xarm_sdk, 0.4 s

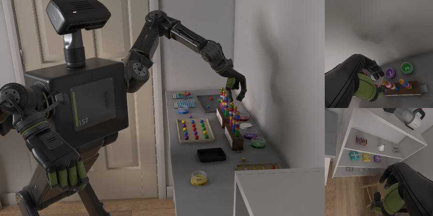R 389 -285 239, 1 1 -100, 99 16 1, 13, tips 17 27 106, 18 67 107, 7 44 74, -10 40 66, -21 39 60. L 259 563 201, 0 0 -100, -40 -92 0, 21, tips 15 -28 124, 24 -64 126, 6 -64 125, -10 -40 66, -21 -39 59. Base. Camera 1013 -620 660, -66 67 -34, 72 69 -4
right.set_servo_cartesian([388.9, -284.8, 239.4, 179.6, -0.4, 99.1])
right.set_gripper_position(115)
right.move_thumb(17.2, 27.2, 106.5)
right.move_index(17.5, 66.6, 107.5)
right.move_middle(6.6, 43.7, 74.1)
right.move_ring(-9.6, 40.0, 65.9)
right.move_little(-21.4, 38.5, 59.9)
left.set_servo_cartesian([258.6, 563.5, 201.1, -179.9, 0.3, -23.5])
left.set_gripper_position(187)
left.move_thumb(15.2, -28.3, 124.5)
left.move_index(23.9, -64.5, 125.7)
left.move_middle(6.0, -64.5, 125.5)
left.move_ring(-9.9, -40.4, 65.8)
left.move_little(-21.5, -39.3, 59.2)
base.move(0.0, 0.0, 0.0)

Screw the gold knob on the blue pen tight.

right.set_servo_cartesian([388.9, -284.9, 239.2, 179.6, -0.4, 99.1])
right.set_gripper_position(116)
right.move_thumb(17.1, 26.6, 106.4)
right.move_index(17.5, 66.6, 107.4)
right.move_middle(6.6, 43.8, 73.6)
right.move_ring(-9.6, 40.6, 65.4)
right.move_little(-21.3, 38.6, 59.9)
left.set_servo_cartesian([253.3, 569.3, 198.4, -179.8, 0.3, 4.2])
left.move_thumb(15.4, -27.8, 124.5)
left.move_index(23.8, -65.0, 125.7)
left.move_middle(6.0, -64.6, 125.5)
left.move_ring(-10.0, -40.5, 66.0)
left.move_little(-21.2, -39.3, 59.1)
base.move(-0.1, 0.1, 0.0)
